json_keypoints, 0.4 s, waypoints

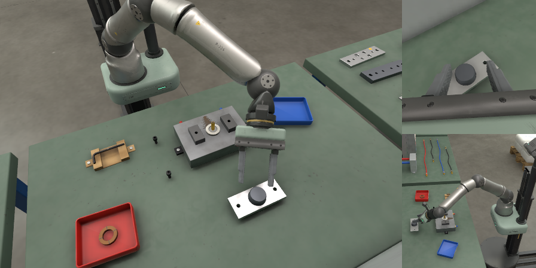R 781 180 938, 71 -43 -57, -52 -85 -1, 56. Camera 990 -27 1443, -59 22 -77, 39 92 -4
{"arm": {"points": [696.2, 230.9, 1005.9, 800.7, 212.2, 938.2, 761.0, 147.3, 937.5]}}

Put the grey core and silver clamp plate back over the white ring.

{"arm": {"points": [707.0, 227.8, 994.0, 814.8, 215.7, 930.1, 780.4, 147.8, 930.3]}}
